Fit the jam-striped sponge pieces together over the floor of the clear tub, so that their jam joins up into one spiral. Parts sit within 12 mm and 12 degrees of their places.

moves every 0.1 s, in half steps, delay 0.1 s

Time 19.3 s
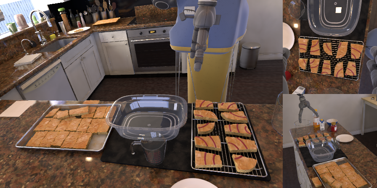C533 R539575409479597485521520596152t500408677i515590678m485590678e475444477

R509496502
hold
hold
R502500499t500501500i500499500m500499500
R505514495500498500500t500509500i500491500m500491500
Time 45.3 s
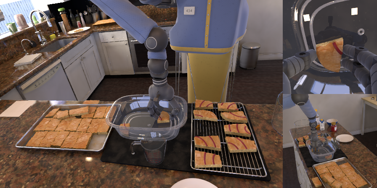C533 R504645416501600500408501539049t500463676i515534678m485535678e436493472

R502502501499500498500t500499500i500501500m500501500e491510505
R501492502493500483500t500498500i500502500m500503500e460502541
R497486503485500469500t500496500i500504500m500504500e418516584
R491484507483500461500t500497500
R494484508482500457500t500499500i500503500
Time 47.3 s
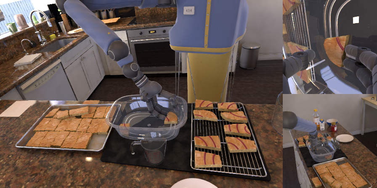C533 R510640417555581477426559532058t500459676i515539678m485539678e404515511

hold
hold
R501486502
R497472503499502502500
R493452504503502510500
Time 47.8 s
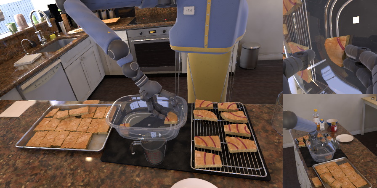C533 R510637417554581477426559532058t500459676i515539678m485539678e403514512

R494438502506498519500t500502501i500498500m500498500
R510428497498488523500t500502500e529420477
R528432496490476524500t500502500e535420471
R540446495487470533500e554416447
R549462496485468542500
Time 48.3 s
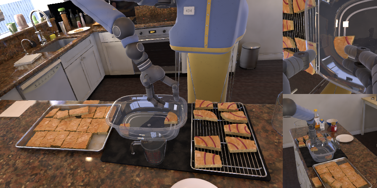C533 R513621417538590479411542517054t500461676i515537678m485538678e413493504

R550476494487468548500e575446412
R548486494488470547500e576472408
R546490495490470545500e590462408
R549492496493466541500
R555496495495460535500
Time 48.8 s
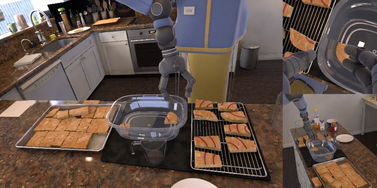C533 R524618415506597475401502485054t500461676i515537678m485537678e437478480

R559496494497450526500
R557500494499446517500
R556504492499446513500e546494466
R555510490505446511500e550498463
R555516490515448510500e551506458
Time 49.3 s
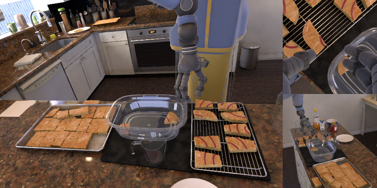C533 R539619413501597476423486438054t500461676i515537678m485537678e456473466

R552526491523450508500e554514455
R545534489527452507500e557520452
R533542493523456506500
R522548496518462503500
R512544499511470503500
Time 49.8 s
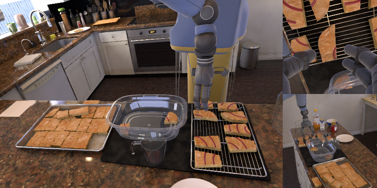C533 R549630411501600498458498409054t500461676i515537678m485537678e471479454

R506538500504482501500
R505526503500492500500
hold
hold
hold
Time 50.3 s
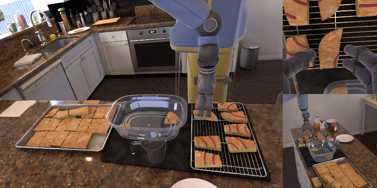C533 R550636411500600500466500406054t500461676i515537678m485537678e473482451

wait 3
R501500502
hold
R501498502
hold
hold
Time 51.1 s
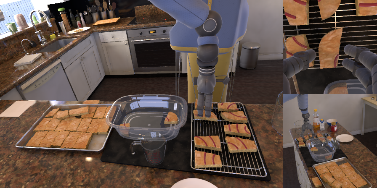C533 R549636411500600500465500406054t500461676i515537678m485537678e473482451

R504512501
R506524500
R506526500
R504522499t500504500i500496500m500496500
R502516501t500512500i500488500m500488500
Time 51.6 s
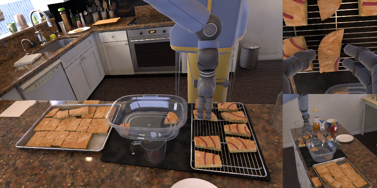C533 R550641411500600500466500406054t500461676i515537678m485537678e473487449

R502512501t500504500i500497500m500497500
hold
Rt500500499
Ri500499499
Rt500503499i500496499m500497499
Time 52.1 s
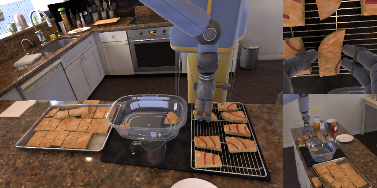C533 R549643411500600500465500406047t500464676i515534678m485534678e473488449

Rt500503500
Ri500497500
Rm500498500
hold
R502486501
R502464501
R500440500498510501500
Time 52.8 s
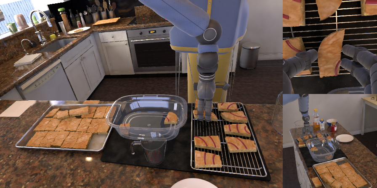C533 R550641411500600500466500406046t500465677i515533678m485533678e473485450

R496424501494528500500
R490418501487540498500
R480422497479546493500e452458549
R471434494475548493500
R460448491475550493500
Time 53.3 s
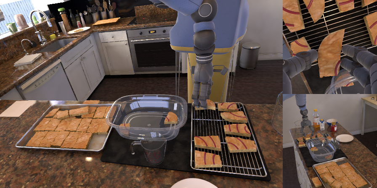C533 R546621410501599486437490423045t500465677i515533678m485533678e462473462

R449466488481550491500
R439480484488552489500
R434490481495554489500
R434496481499554490500e454516530
R434498479504554491500e462516526
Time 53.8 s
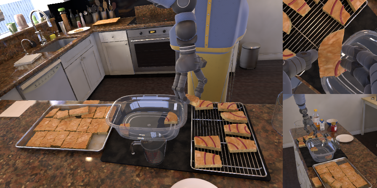C533 R529614405500596474407491465045t500465677i515533678m485532678e447475473

R436500481512552490500e470518517
R438500480521548492500
R438502478527546492500
R438506478526544495500
R440508480520538496500
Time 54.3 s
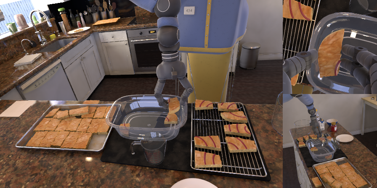C533 R510615400499600491401500512045t500465677i515533678m485532678e441480475

R452512485514530498500
R464518492508522500500
R482514497502514501500
R496506499
hold
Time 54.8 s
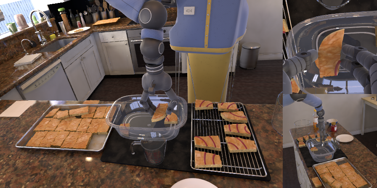C533 R499619397500600500406500534045t500465677i515533678m485532678e439485474

hold
hold
hold
R500522500
R498550501
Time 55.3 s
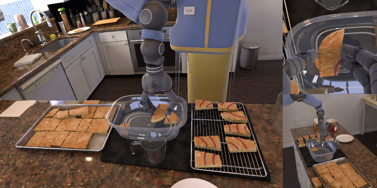C533 R499620397500600500406500534045t500465677i515533678m485532678e439486473

R496570499500502500500e498546480
R496576499
R498572501
R501562502
R502540501
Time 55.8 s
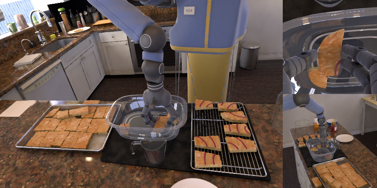C533 R498640396500600501406500535045t500466677i515533678m485532678e439499468

R502524501
R504510501t500501500i500499500m500499500
R502502501497500497500t500499500i500501500m500501500e495504504
R499492502493500481500t500498500i500502500m500503500e456502542
R495486504486500465500t500496500i500504500m500504500e415522581
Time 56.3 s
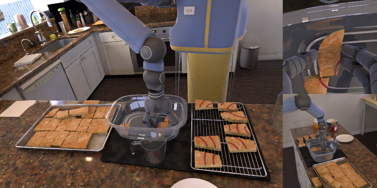C533 R498645396503600499406503535046t500465677i515533678m485533678e435501471

R491484507483500455500t500497500
R495482506482500451500m500502500
R503482503481500449500
R516486504482500451500
R524490504485500461500
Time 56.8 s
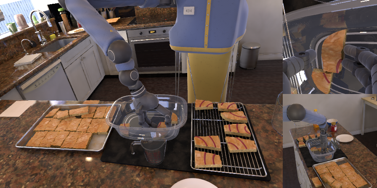C533 R499641397544589484417547531053t500462677i515537678m485536678e410517498

R532492501
R534496501
R527496499499500498500
R513498501
hold
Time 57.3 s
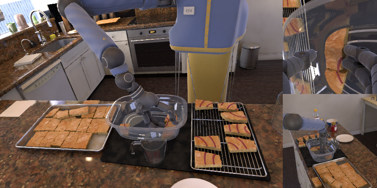C533 R505640397555581480424558528053t500462677i515537678m485536678e408522501

R502498501
hold
hold
hold
hold
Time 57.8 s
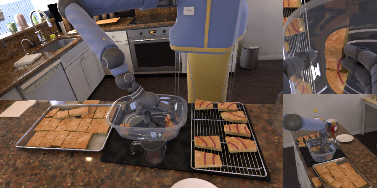C533 R506640397555581480424559528053t500462677i515537678m485536678e408522501

hold
hold
R501486502e497494505
R497472503e496480509
R495452504503502510500
R497438505505500517500t500498500i500502500m500502500
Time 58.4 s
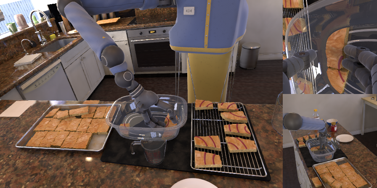C533 R504636397554582480424558529053t500462677i515537678m485536678e408517502

R521426507497490520500
R548426513490480522500m500502500
R570442519486474531500
R584464524482470540500e572410432
R586478523482470547500e590412416
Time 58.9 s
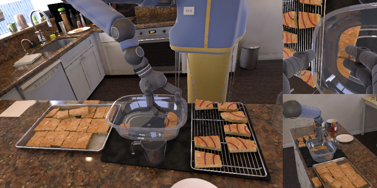C533 R514620401537591479409540512056t500460677i515539678m485538678e420495492

R579486523485470550500e592454407
R573492523490470546500e585480411
R571494521491468540500e604472412
R579494523493460533500
R591496526498452521500
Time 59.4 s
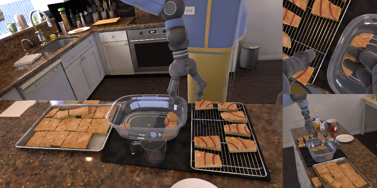C533 R534617407504596473402499479056t500460677i515539678m485538678e447482468

R594500529500448515500
R594502529501446512500
R591504526509448510500
R588510523517450510500e577496457
R590520522524452510500
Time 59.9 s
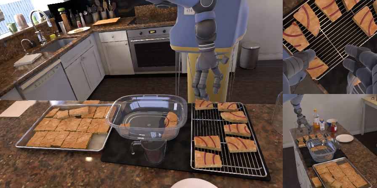C533 R559618415504598479426488434056t500460677i515539678m485538678e469479455

R590528522527454509500
R574542520523458508500
R556556515516464506500
R534556509509476502500
R514546504502486499500
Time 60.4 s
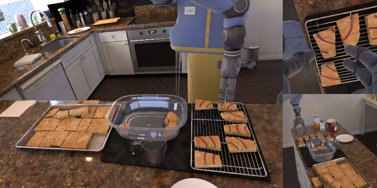C533 R578630420500600500458500409056t500460677i515539678m485538678e490486443

R501526502
R499508504
hold
hold
R507508502501498502500
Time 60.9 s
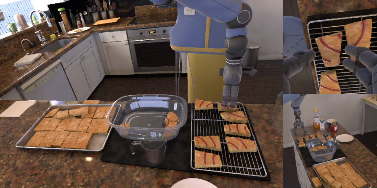C533 R579635420500600500461500408056t500460677i515539678m485538678e490489442

R510518505
R508518506
R503514503
R502508501
R503504503
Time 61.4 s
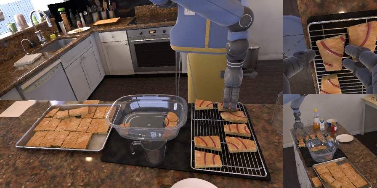C533 R580640421500600500462500407056t500460677i515539678m485538678e493492440

R505500511
R507498519
R507498519
R507500510
R502504499
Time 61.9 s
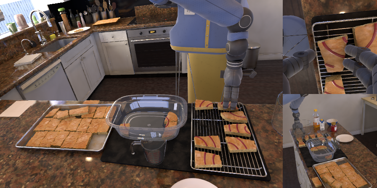C533 R581640424500600500462500407056t500460677i515539678m485538678e493492439

R498508492t500504500i500495500m500496500
R498512494t500508500i500499500m500499500
R502512499t500502500i500498500m500498500
R502508501t500501500i500498500m500497500
Ri500496499
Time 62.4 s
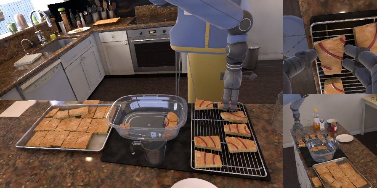C533 R581643423500600500462500407052t500463677i515537678m485537678e493495439

Rt500502499
hold
Ri500498500
hold
hold
hold
R501498502
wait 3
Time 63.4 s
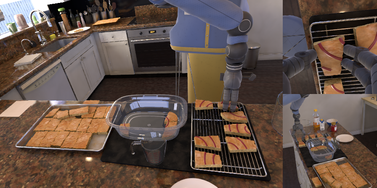C533 R581643423500600500462500407050t500463676i515535678m485535678e493495439

R501476502
R498452501500506500500
R489432499498532499500e471460523
R477422498498558499500e454460530
R457428496495574497500e429474535
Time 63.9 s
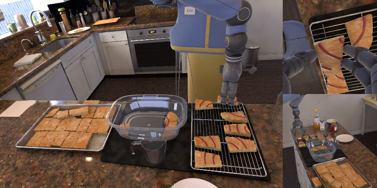C533 R578630423500600498441499419050t500463676i515535678m485535678e487486444

R441440490492584494500e412484542
R430452489489588491500e407492545
R429464491487588491500e409500545
R431474491487588489500t500502500e415510543
R437482489488586487500e423510543
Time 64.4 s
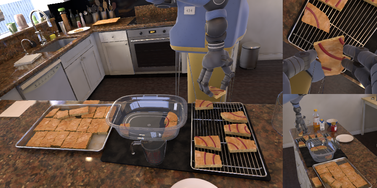C533 R559618419503599486401502489049t500463676i515535678m485535678e463484456

R437486489487586485500e429514541
R437488489489586484500t500502500m500498499e431518541
R437490491493586483500e437516541
R439494490495586483500e444518537
R438496488499588482500e448520536
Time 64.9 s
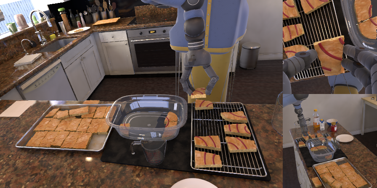C533 R540615416503597475427519565049t500464676i515535678m485535678e445488467

R438496488501586481500e452516537
R439496490499584484500e454520534
R439496490499586484500e454522534
R440498488501586481500e454524536
R438498488501586481500e458524535
